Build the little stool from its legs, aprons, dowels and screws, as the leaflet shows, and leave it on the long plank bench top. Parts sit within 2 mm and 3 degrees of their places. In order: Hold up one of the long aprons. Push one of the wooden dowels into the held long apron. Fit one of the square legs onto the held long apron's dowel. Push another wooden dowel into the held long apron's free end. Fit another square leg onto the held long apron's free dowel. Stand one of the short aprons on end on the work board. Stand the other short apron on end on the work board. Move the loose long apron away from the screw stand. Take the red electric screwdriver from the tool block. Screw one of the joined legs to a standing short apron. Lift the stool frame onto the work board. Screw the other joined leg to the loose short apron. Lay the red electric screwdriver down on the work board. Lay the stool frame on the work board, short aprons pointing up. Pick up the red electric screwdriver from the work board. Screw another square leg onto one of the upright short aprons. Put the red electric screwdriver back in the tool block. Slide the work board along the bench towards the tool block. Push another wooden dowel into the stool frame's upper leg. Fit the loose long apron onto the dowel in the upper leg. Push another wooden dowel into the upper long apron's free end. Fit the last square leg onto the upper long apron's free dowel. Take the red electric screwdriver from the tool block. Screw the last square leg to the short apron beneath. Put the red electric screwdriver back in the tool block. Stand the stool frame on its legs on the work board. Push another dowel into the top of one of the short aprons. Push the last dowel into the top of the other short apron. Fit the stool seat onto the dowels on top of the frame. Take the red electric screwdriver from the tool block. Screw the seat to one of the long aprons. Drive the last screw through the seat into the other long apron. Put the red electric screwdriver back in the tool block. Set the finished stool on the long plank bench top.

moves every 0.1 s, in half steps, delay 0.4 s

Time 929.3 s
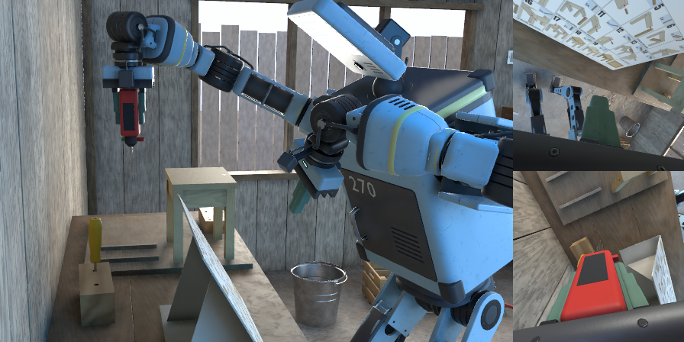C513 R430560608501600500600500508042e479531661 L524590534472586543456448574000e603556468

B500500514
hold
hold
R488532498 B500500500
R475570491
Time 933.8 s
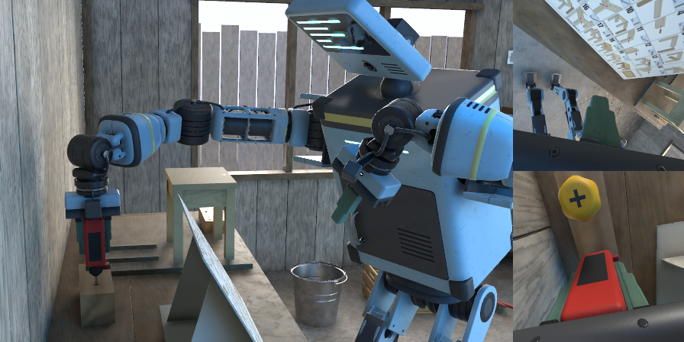C513 R418624571500600500596500528049e464561632 L540589523465586536442450564000e628555472

R502398500500496500500e504474497 L441486585480498483500e370440572
R515400504500486500500e505454509 L449488573482498484500e392454571
R526418515498472498460e504448528 L459490558486500488500e420468565
R541436519496456497460 L476494533493500493500
R554458525496446497460
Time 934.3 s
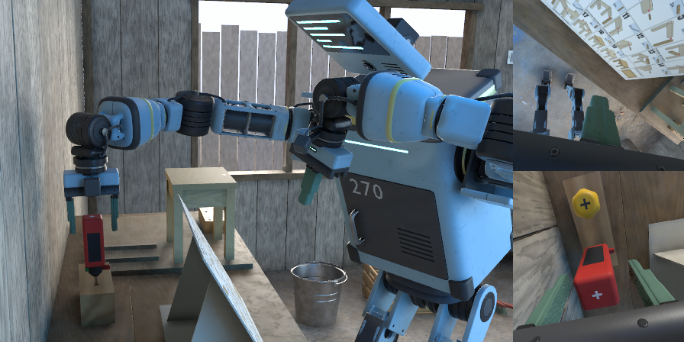C513 R418609571500600500596500528075e465556631 L525587543479595522436469571000e600543480

R558468525496442497460
R558468525494440497460
R556470527494440497472
R556470527494440497500
R556472527494440497500
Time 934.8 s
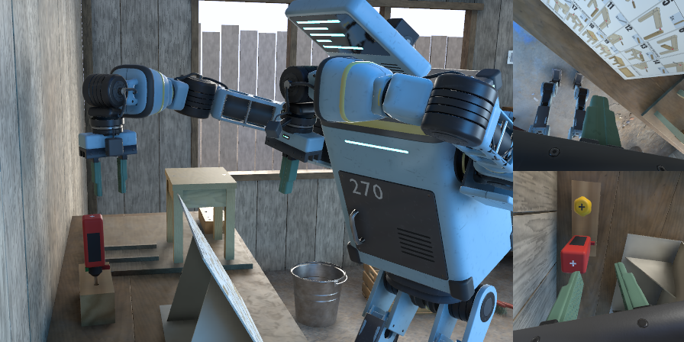C513 R429591576502600498576500564027e465546644 L518585553487598514434481572000e582536493

R558476527492440497500e504498546
R560482526492440497500e506498546
R560488528492442499500
R561498530492442499500
R560500528490442499500
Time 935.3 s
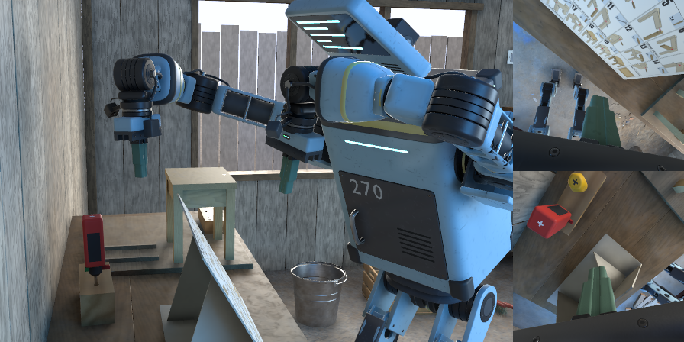C513 R443584582506600494535504593000e465546655 L518585553487598515434480572000e582536493

R562506528490440501500
R562506530490442501500
R562504528490442501500e509512539
R560504526490444501500e511506537
R547504522490456501500
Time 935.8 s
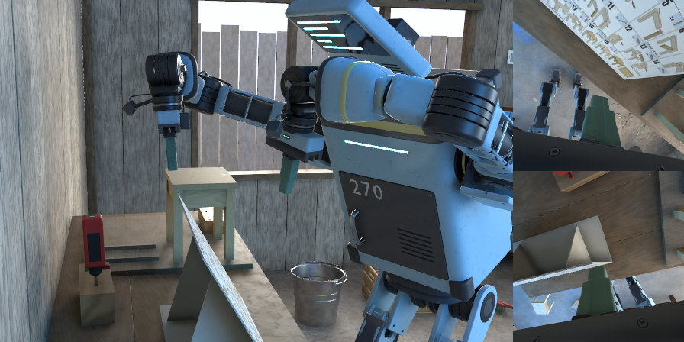C513 R459582590509599489481512597000e467548668 L518585553487598515434480572000e583536493

R535504518494468501500
R519502510498482500500
hold
hold
hold
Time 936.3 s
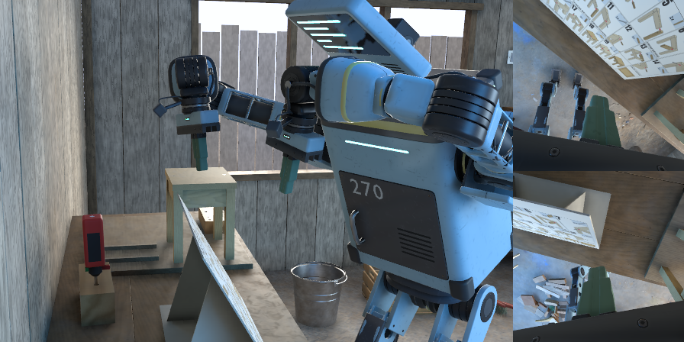C513 R475583597512598485436519575000e470551679 L518585553487598515434480572000e583536493

hold
hold
hold
L500498500
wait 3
B500500497
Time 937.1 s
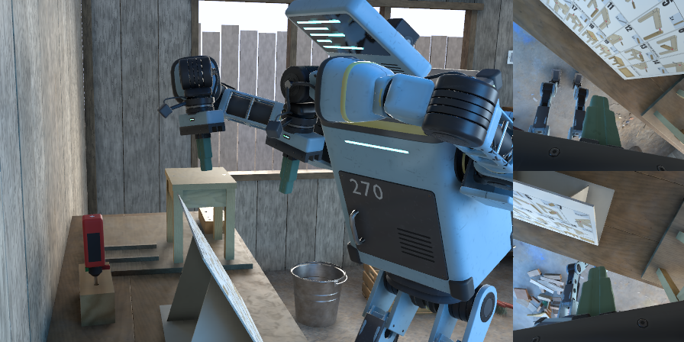C513 R476584598513598486434519573000e470551679 L518585553487598515434480572000e583536493

B500500487
B500500472
B500500457
B500500445
B500500435
B500500429
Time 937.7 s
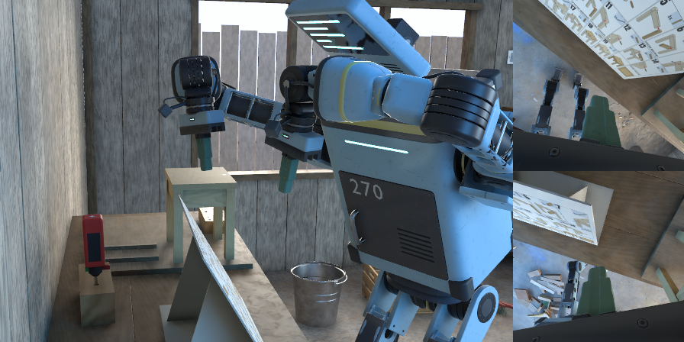C513 R476584599513598486435519574000e471551681 L518585554487598515435480573000e581536493

B500500427
B500500428
B500500433
L500500500 B500500440
B500500451
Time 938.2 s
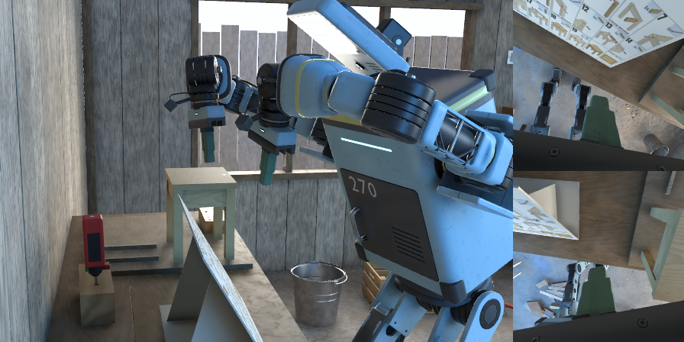C513 R476584625510598483452519586000e488551706 L508585572491598517451480585000e557536499

B500500464
B500500478
hold
B501496499
B502491501
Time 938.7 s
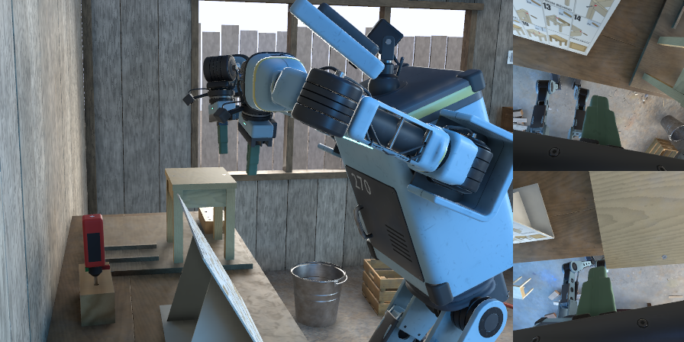C513 R483584653505598481474519595000e514551729 L501585594495598519473481594000e531536512

B504485500
B505480500
B506475500
B507471500
B508468500
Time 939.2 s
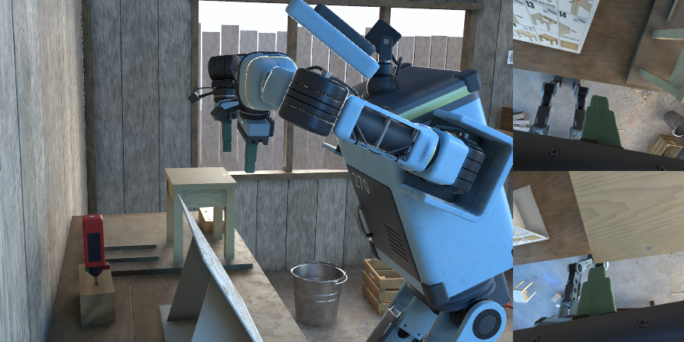C513 R484583658505598482477519596000e518551734 L500585599495598519476480595000e527536516

B508466500
B509464500
B509463500
B509464500
B508466500
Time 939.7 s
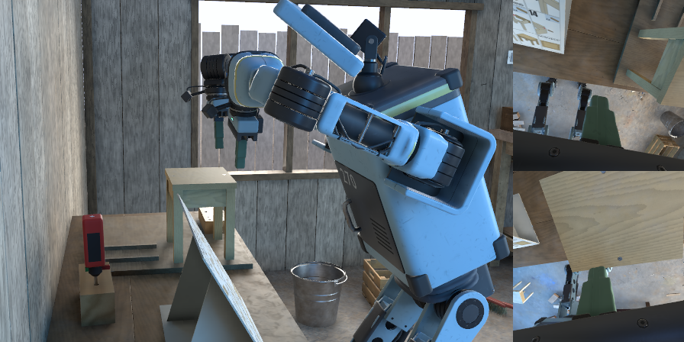C513 R477584673505598481477519596000e509551750 L493585614495598519476480595000e519536532

B508468500
B507471500
B506475500
B505480500
B504484500
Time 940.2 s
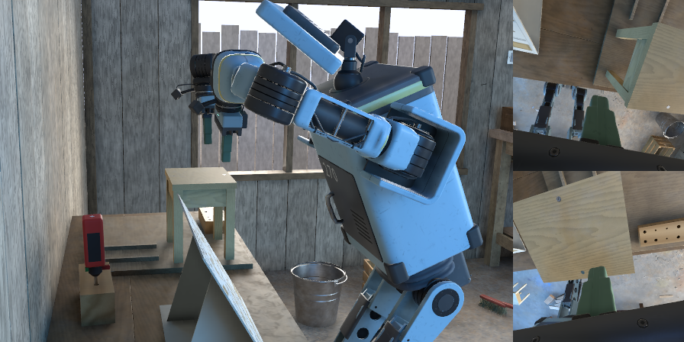C513 R468584690505598481477519595000e502551764 L484585630496598519476480595000e512536546

B502490500
hold
hold
hold
hold
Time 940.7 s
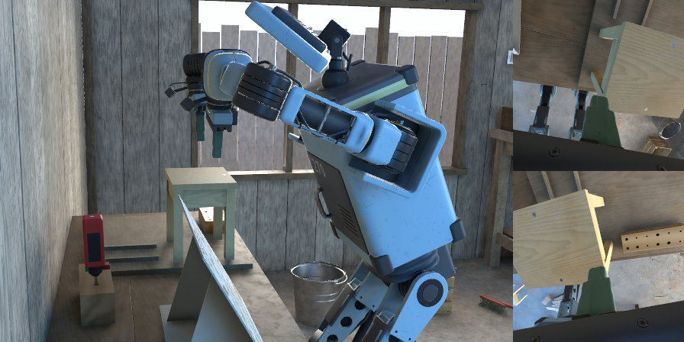C513 R463584701505598481477519595000e497551776 L479585642496598519476481595000e506536558

hold
R492524501 L490524503
R488548498 L484548504
R481570496500498500500 L476570505
R477576497498498500500 L473574508
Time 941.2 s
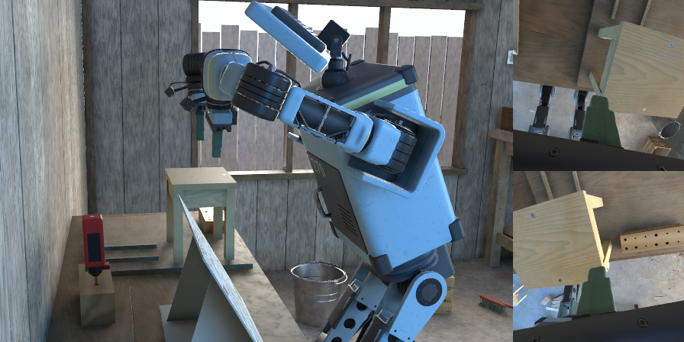C513 R462584702505598481477519595000e496551777 L478585642495598519476480595000e506536559

R482574498 L479572509
R488562498 L485564508e489524510
R495548495 L493550505e493520505
R501536494 L497536504e494518503
R501520496 L501520504
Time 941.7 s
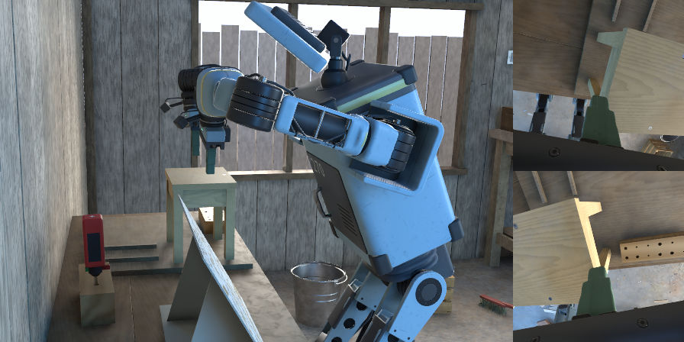C513 R459597701505598481476519595000e495556777 L474598644496598519476481595000e502543560

hold
R500500500 L500500500
hold
hold
R501500494498500500500 L499500506502500500500
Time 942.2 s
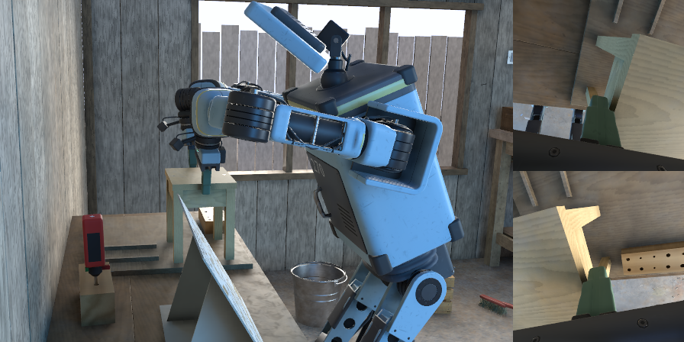C513 R457609700505598481477520595000e494560777 L472610645496598519476480595000e500549562

R502500488496500499500 L498500512502500502500
R504500485 L496500515504500501500
R504500485498500498500e496494497 L496498515
R506500481496500499500e495490495 L494498519504500501500
R507498477494500499500e496498497 L493496523506500501500
R507482477e496494497 L493480523
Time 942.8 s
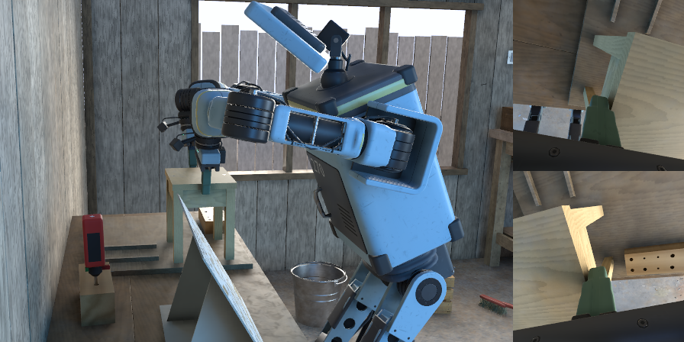C513 R457609699505598479477521595000e494560776 L472610647495598520477480595000e500549563

R511464476494500499500 L493464521506504503500
R518458469494512501500 L485456510506516503500
R531468462494524501500 L478464501508528503500
R534482455492532499500 L471478496510534501500
R536490451492536499500 L467490494508538501500
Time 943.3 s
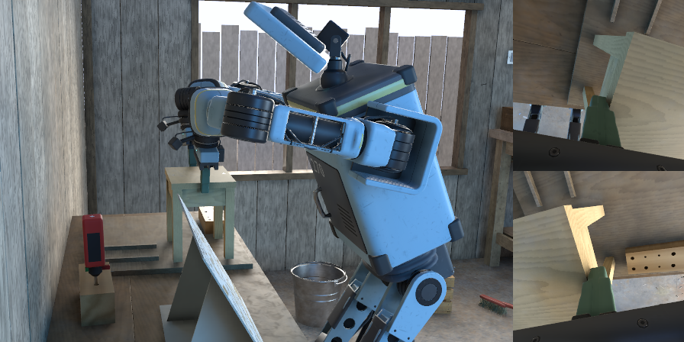C513 R457607698505598480478521595000e494559776 L471608647496598519476480595000e499549563

R536494449492536501500 L467494498508540501500
R535494447492536501500 L472494500508540501500e495512507
R533494445492538501500 L474494503508540501500e495508511
R531494443492538501500 L474496505508540501500
R529492442490538501500 L477496507508542501500
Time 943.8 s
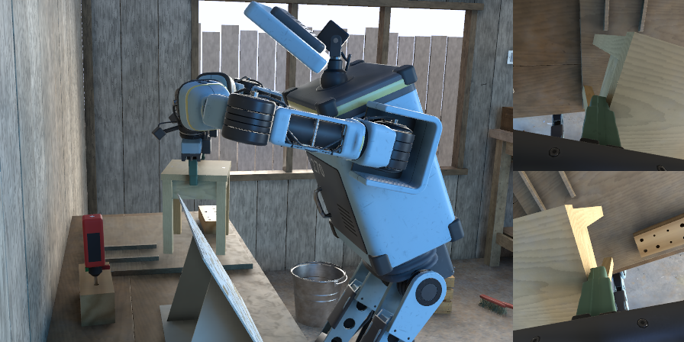C513 R465602693499598480503520598000e494556776 L463603640501598520502480598000e500550561

R526494440490538503500 L479498509508542499500
R522492441490538503500e468474458 L481496511508540499500
R520492439492538503500e465470450 L483498512508540499500
R518492437492540503500e464468444 L486498514508542499500
R516494435493540505500 L488498516508542497500
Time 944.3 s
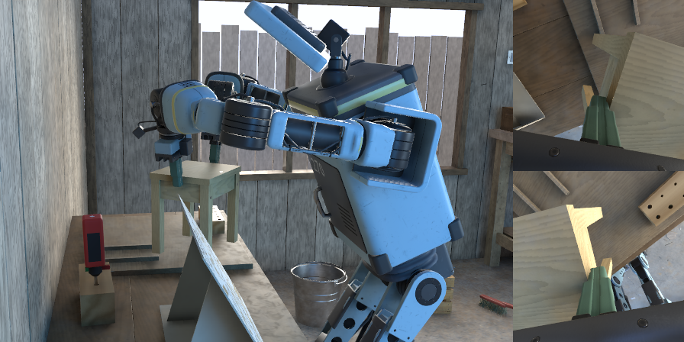C513 R474602683492598482537520591000e489553771 L454603634509598518536480591000e499553564

R513492434491538505500 L490498515506540497500
R511492432491538505500 L492498517506540497500
R509492428493540505500 L496498515506542497500
R506492425493540505500 L497500510505542495500
R505492417493540507500e478470398 L503500504505542495500
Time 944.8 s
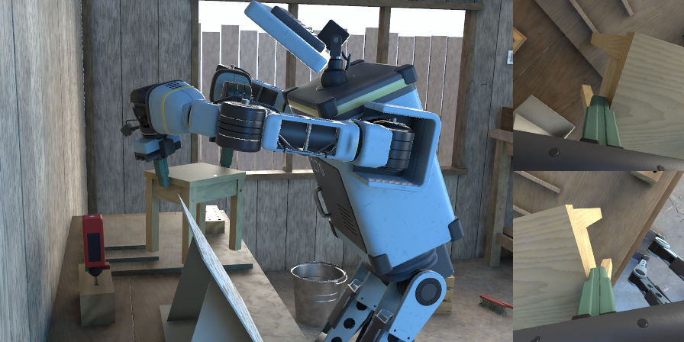C513 R482602671486598486566520573000e480545757 L447603632515598515565479573000e496555571

R504494411493540507500e486470391 L508502499505540495500
R503496403493536507500e491476386 L514502486503536496500e501500494
R501498401495530507500e497486389 L521504473503532496500e503500477
R499496403495522507500e503490399 L525504462505526495500e505502459
R498500409495518507500e508496410 L528510456505518493500e509506448
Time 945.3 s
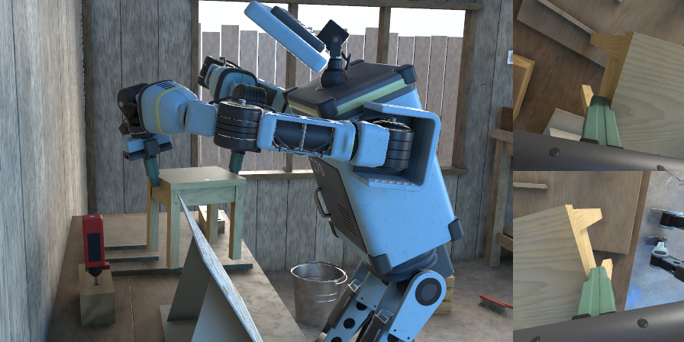C513 R489602654481598492587520546000e472538733 L442603629519598509586479546000e494556579

R495500416493516509500 L531508458503514494500
R493498428493514509500 L529502464503512494500
R486496455 L526502484503510492500
R479496481 L520502501
hold
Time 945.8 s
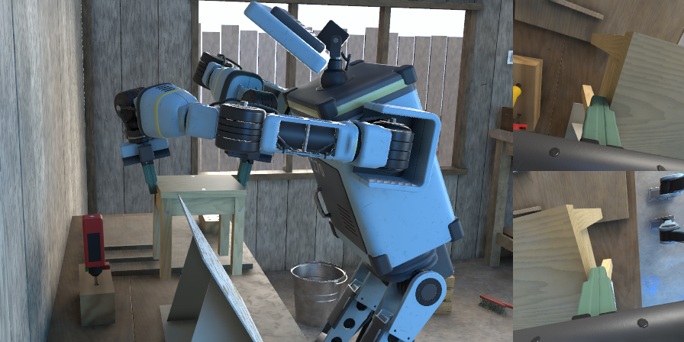C513 R495604629480598496595520525000e473535699 L443604616519598505595480525000e496556569

hold
hold
hold
hold
hold
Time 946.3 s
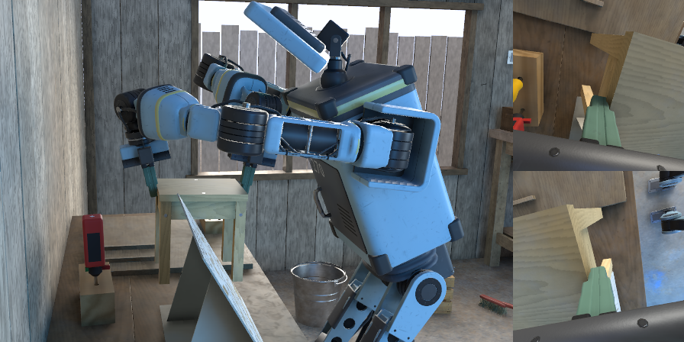C513 R496604624480598496595520523000e473536694 L444605613520598504595479522000e497556567

R478502485499504506500 L520514501503502492500
R481514476499504504500 L523528491505502489500
R481524478499502504500 L523536491
R478524485 L520536497
R477520493 L519528506
R477514495 L519522508
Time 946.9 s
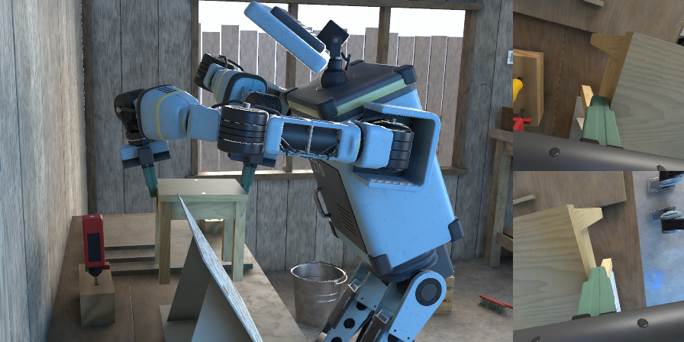C513 R496605623481598496595520523000e474536693 L444605612520598504595479522000e497557566

R477510495 L519516510
R477508495 L519514510
hold
hold
R490502501499502504500 L505504505501500496500
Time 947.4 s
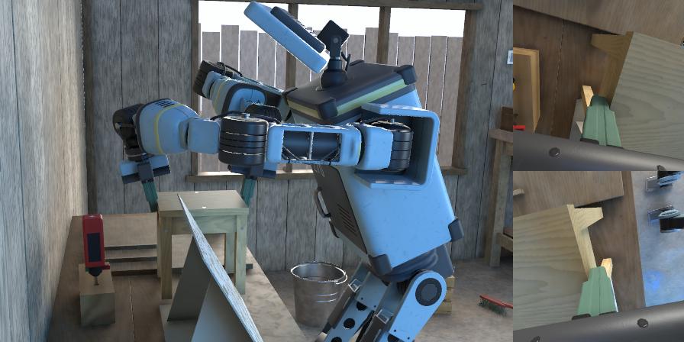C513 R497612621482598497596518523000e473541689 L445614610522597505595478522000e498562564

R504498503500500500500 L492498501500500500500
R513480506 L486482500
R515456506 L484462498
R507432509 L490440497e500464516
R496422519 L499426494
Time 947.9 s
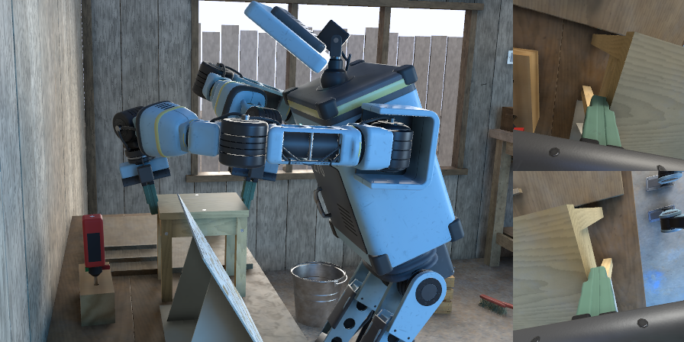C513 R497613621482598496596519523000e473541689 L445614610522597505595478522000e497562564

R478432547 L520420485
R460452576e492476594 L539424477e521458457
R449462589 L551426471e535444443
R450464591 L560428468e539442442
R450464591 L564428467e543440444
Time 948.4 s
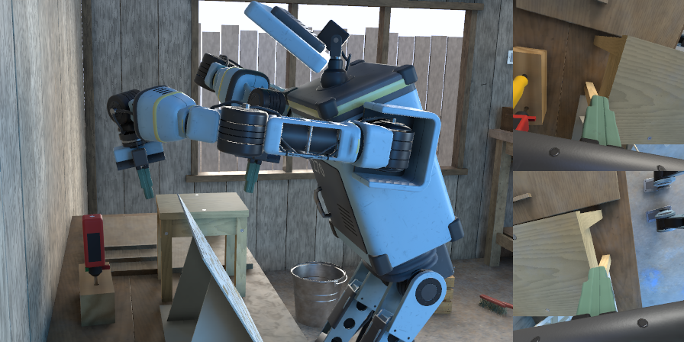C513 R499600623482598496596519523000e474534693 L442603609521598506595478521000e497556567

R450464591 L562430468
R455470585 L555438471e545446462
R461474570 L543448476e541450472
R477484539 L526470484
R492494513
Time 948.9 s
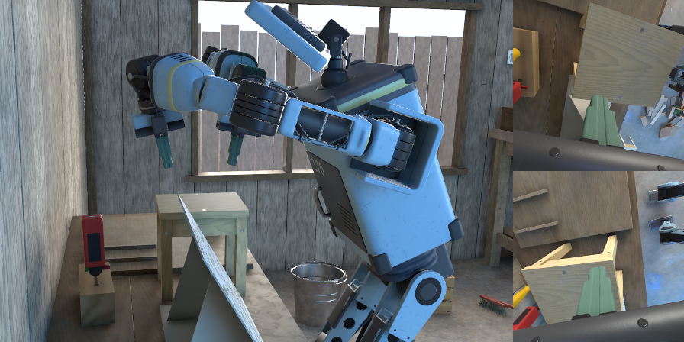C513 R487588646482598496596519523000e473531722 L455583602521598506595479522000e506542554

hold
hold
hold
hold
L500500502
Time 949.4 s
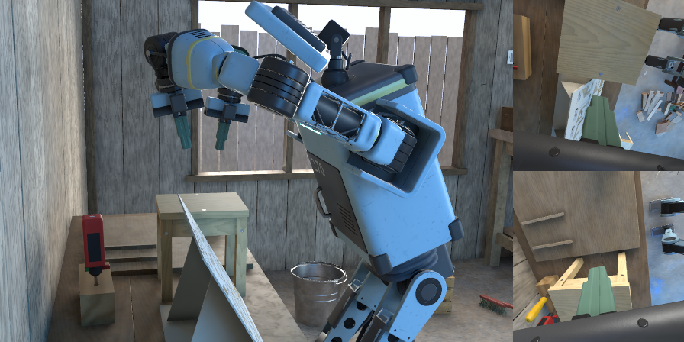C513 R479583661482598496596518523000e476533739 L465572597521598506595478522000e514533547

hold
hold
hold
R500500500500500500540 L502500500500500500540
R500500500500500500540 L500500500500500500540
R500500500500500500540 L500498500500500500540
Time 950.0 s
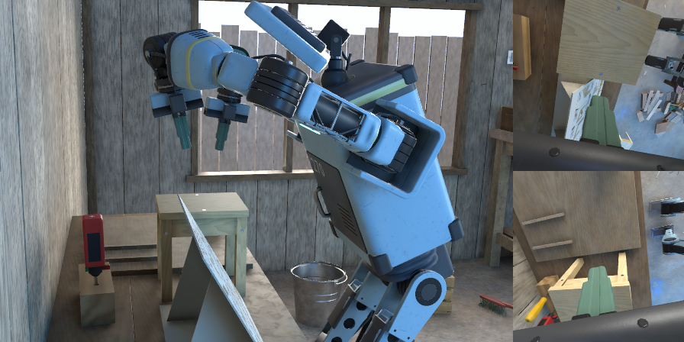C513 R479583660482598496596518523000e476533739 L465572597521598506595478522000e513533547

R500500500500500500540 L500500500500500500540
R500500500500500500540 L500500500500500500540
R500500500500500500532 L500500500500500500539
hold
hold
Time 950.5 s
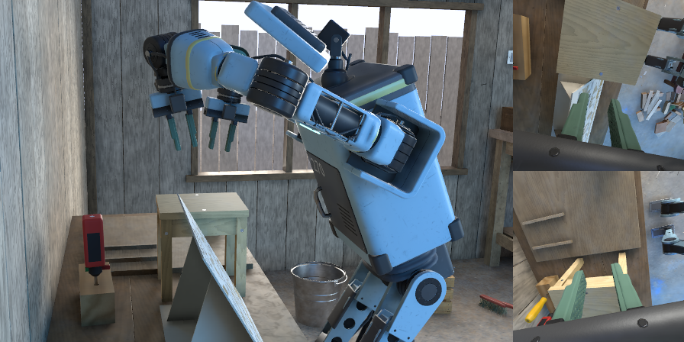C513 R479583660482598496596518523041e476533739 L465572597521598506595478522033e513533547

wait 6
L500500498
hold
hold
hold
hold
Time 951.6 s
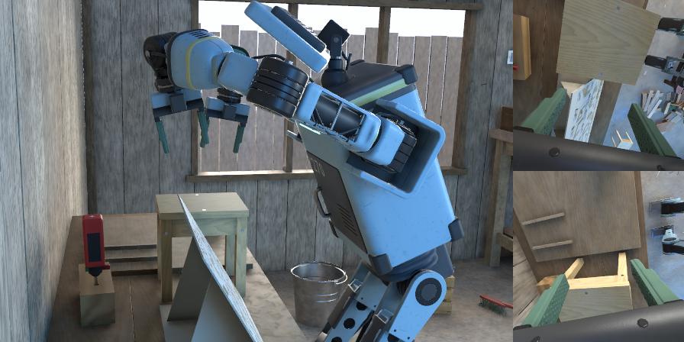C513 R479583660482598496596518523080e476533739 L465572597521598506595478521080e513533547

hold
hold
hold
hold
hold
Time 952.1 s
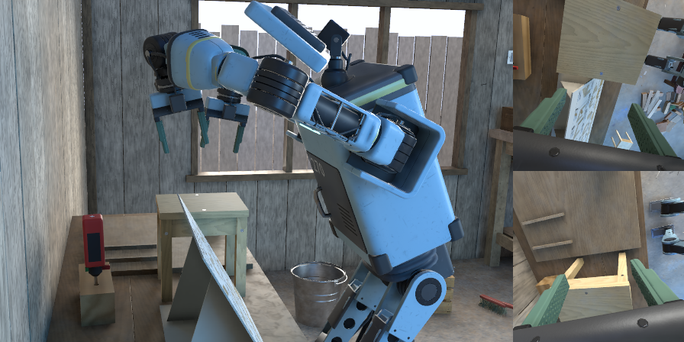C513 R479583660482598496596518523080e476533739 L465572596521598506595478522080e513533547

hold
hold
hold
hold
hold
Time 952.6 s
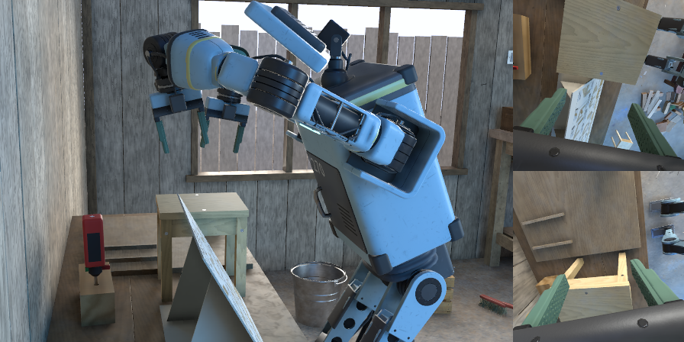C513 R479583660482598496596518523080e476533739 L465572596521598506595478522080e513533547

done
